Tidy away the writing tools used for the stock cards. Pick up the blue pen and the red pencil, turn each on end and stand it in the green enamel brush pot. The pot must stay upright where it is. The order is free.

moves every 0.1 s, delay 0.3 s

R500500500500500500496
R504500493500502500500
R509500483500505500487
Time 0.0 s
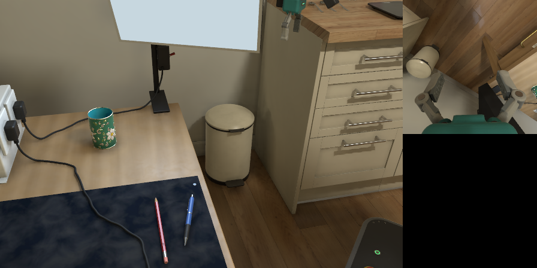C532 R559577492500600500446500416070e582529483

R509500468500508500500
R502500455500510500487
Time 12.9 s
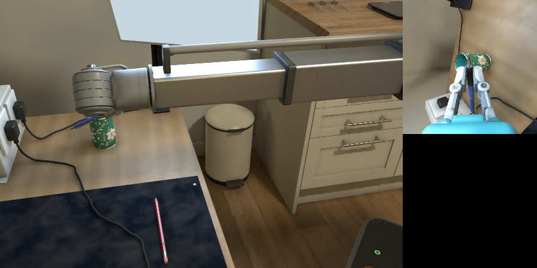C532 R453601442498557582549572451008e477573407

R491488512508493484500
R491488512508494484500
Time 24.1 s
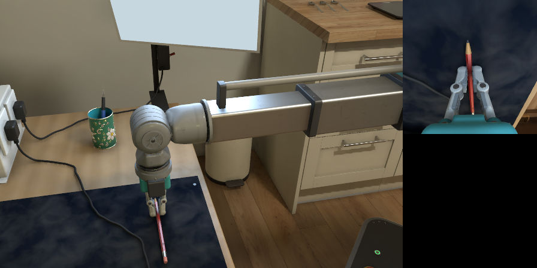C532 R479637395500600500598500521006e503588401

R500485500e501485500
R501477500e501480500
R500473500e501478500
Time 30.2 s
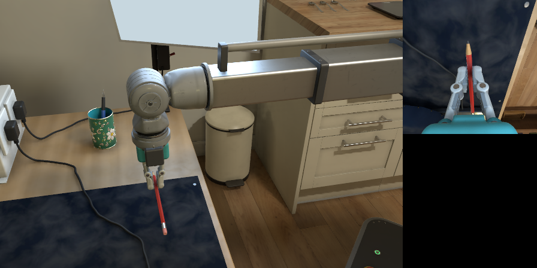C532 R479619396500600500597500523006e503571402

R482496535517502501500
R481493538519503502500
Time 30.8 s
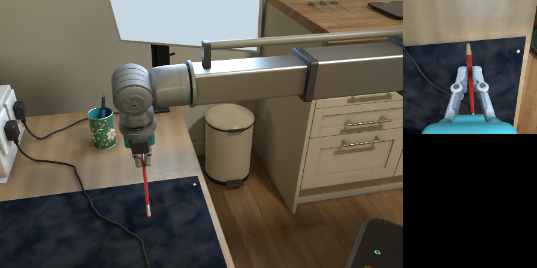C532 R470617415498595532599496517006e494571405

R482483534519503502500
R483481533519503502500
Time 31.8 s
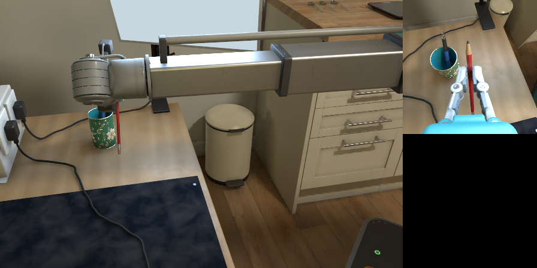C532 R452596449501552585600495502006e476571412

R486470517519503502500
R488472514517503501500
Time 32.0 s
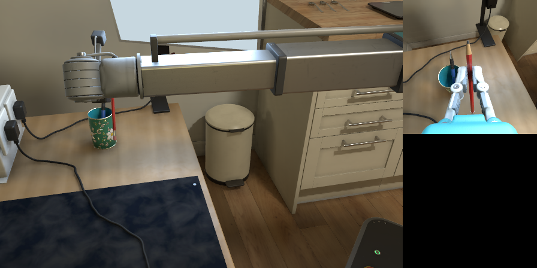C532 R449590454503540592600496498006e471571414

R490476510514502501500
R493482507511501501500
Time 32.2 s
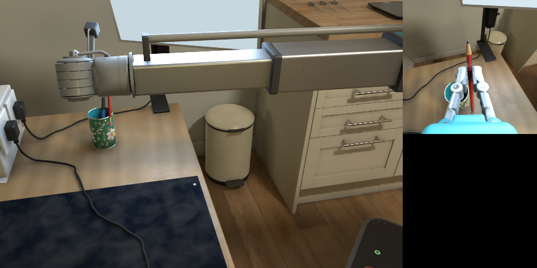C532 R446584458505527596600498496006e468571415

R496488504507501501500
R498494502
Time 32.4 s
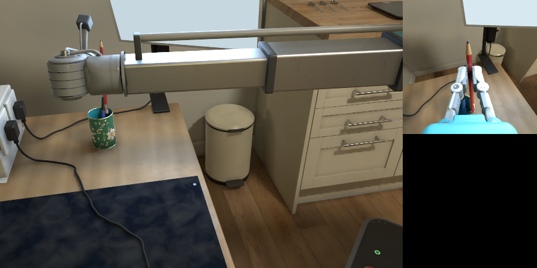C532 R443579460506517598600499494006e465571416

R500498501501500500500
R500499500
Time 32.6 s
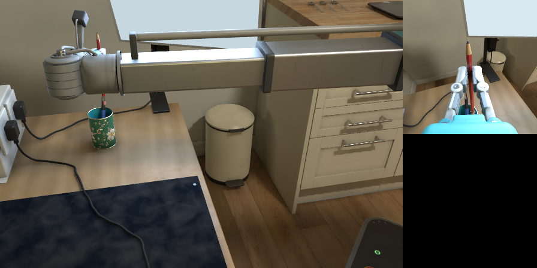C532 R442576461507512599600500493006e463571417

hold
R500500500
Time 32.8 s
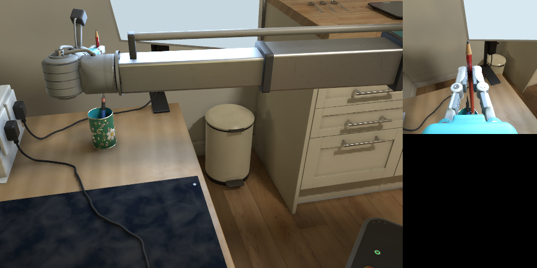C532 R442576461507511599600500493006e463571417

R500504500e499504500
R500510500e499511500
R500518500e499517500
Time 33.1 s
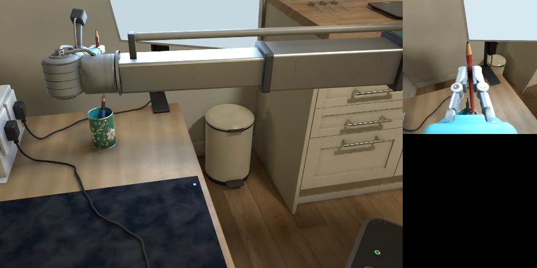C532 R442576461507511599600500493006e463571417

R500524500e500521500
R500529500e499522501
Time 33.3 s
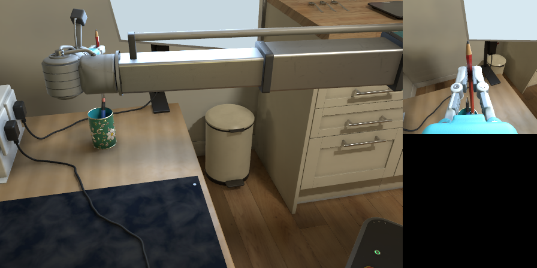C532 R442577461507511599600500493006e463573417

R500527500e499522500
R500526500e500522500
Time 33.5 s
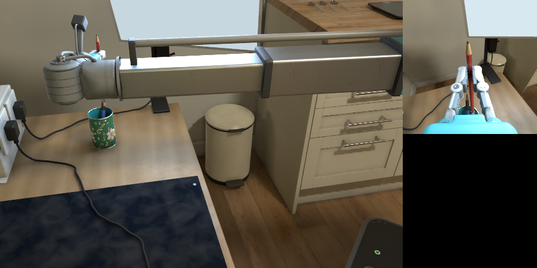C532 R442581461507511599600500493006e463577417

R500525500e500522500
R500525500e500522500
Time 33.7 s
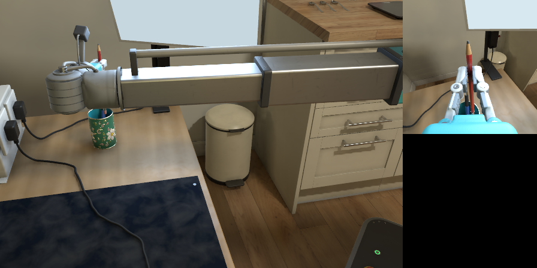C532 R442587461507512599600500493006e463582417

R500524500e500522500
R500525500e500522500
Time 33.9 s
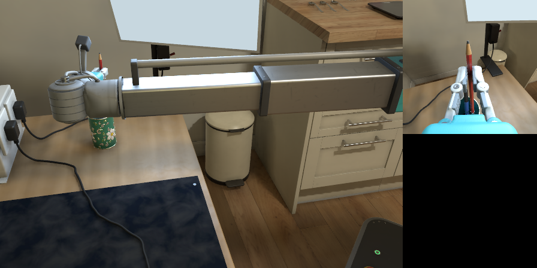C532 R442592461507513599600500493006e463587417

R501523500e500522500
R501519500e500522500
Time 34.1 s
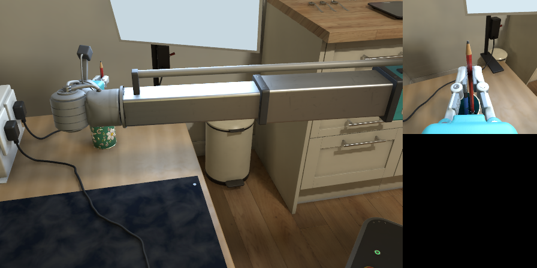C532 R442597461507512599600500493006e463592417

R500511500e499515500
hold
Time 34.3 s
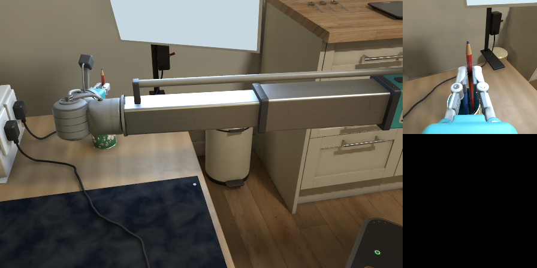C532 R442602461507512599600500493006e463597417

hold
hold
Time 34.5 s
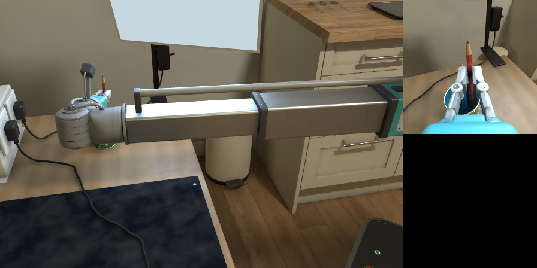C532 R442606461507511599600500493006e463601417

hold
R500500500500500500526
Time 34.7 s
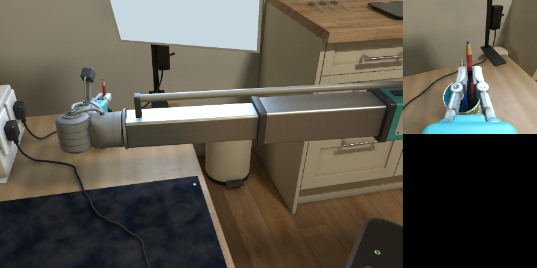C532 R442606461507511599600500493006e463601417

hold
hold
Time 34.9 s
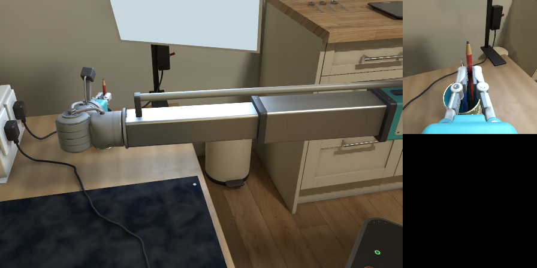C532 R442606461507511599600500493006e463601417

hold
hold
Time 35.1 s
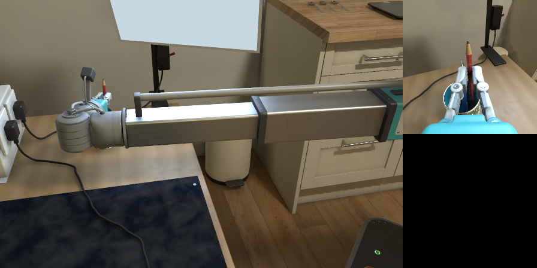C532 R442606461507511599600500493009e463601417

hold
hold
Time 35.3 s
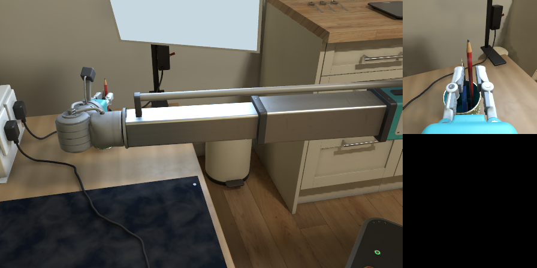C532 R442606461507511599600500493024e463601417

hold
R501498500
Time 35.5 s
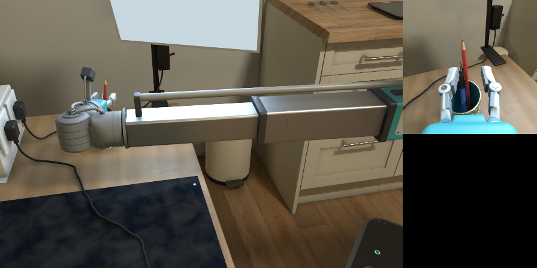C532 R442606461507511599600500493032e463601417

R501493500e500494500
R500485500e499486500
R500478500e499480500
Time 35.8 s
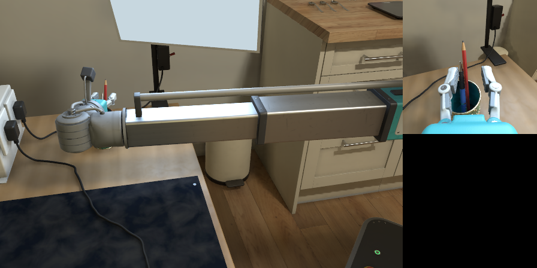C532 R442606461507511599600500493032e463601417

R500472500e499477500
R500470500e499478500
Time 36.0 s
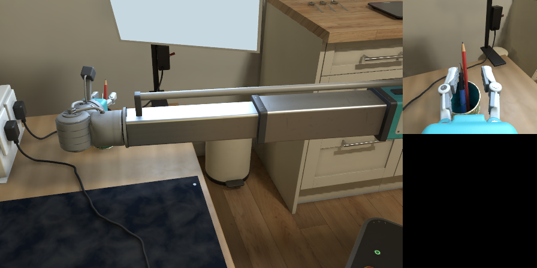C532 R442604461507511599600500493032e463598417

R500473500e499478500
R500474500e500478500
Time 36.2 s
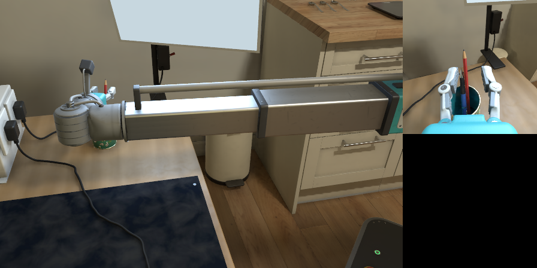C532 R442599461507510599600500493032e463593417

R500475500e500478500
R500475500e500478500
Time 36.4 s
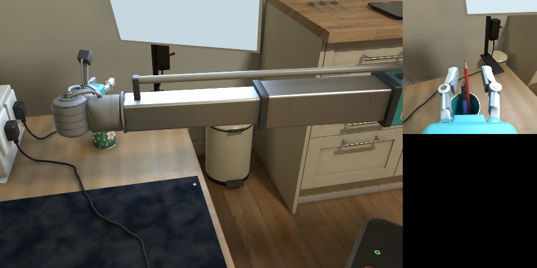C532 R442593461507509599600500493032e463588417

R500477500e500478500
R500482500e500479500
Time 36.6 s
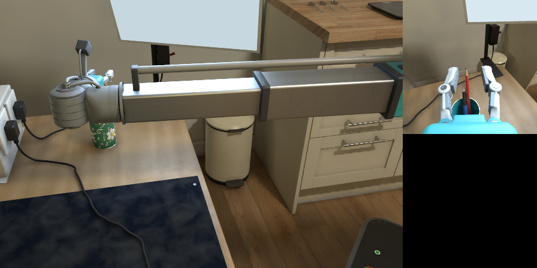C532 R442588461507509599600500493032e463583417

R500490500e500488500
hold
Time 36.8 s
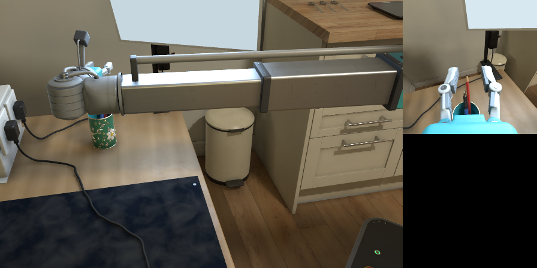C532 R442584461507509599600500493032e463578417

hold
hold
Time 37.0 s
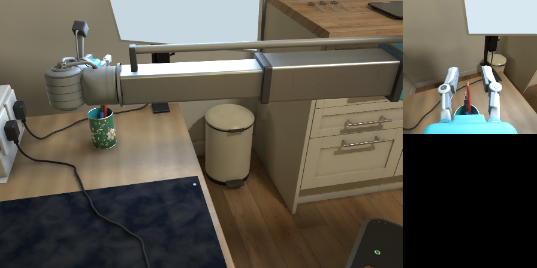C532 R442580461507511599600500493032e463575417

hold
hold
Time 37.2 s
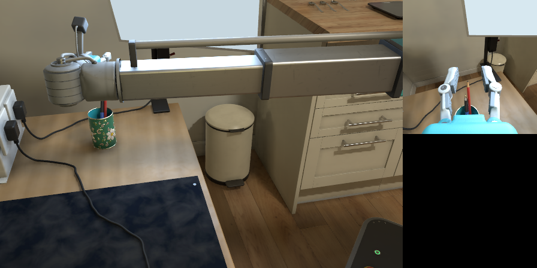C532 R442580461507511599600500493032e463575417

hold
hold
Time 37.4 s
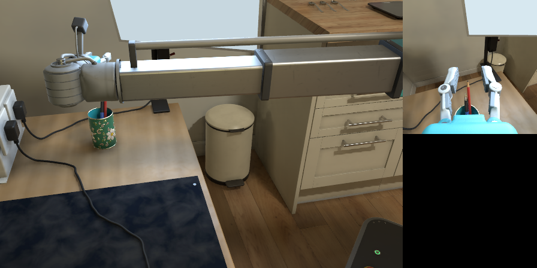C532 R442580461507511599600500493032e463575417

hold
hold
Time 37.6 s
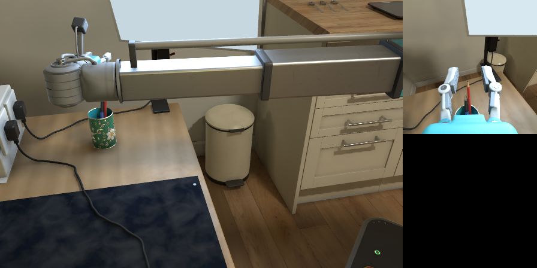C532 R442580461507511599600500493032e463575417

hold
hold
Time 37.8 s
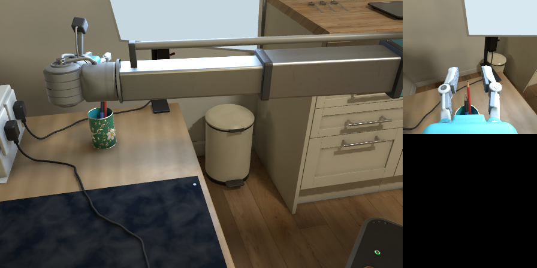C532 R442580461507511599600500493032e463575417

hold
hold
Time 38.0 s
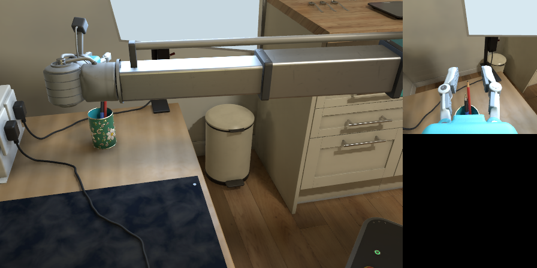C532 R442580461507511599600500493032e463575417

done
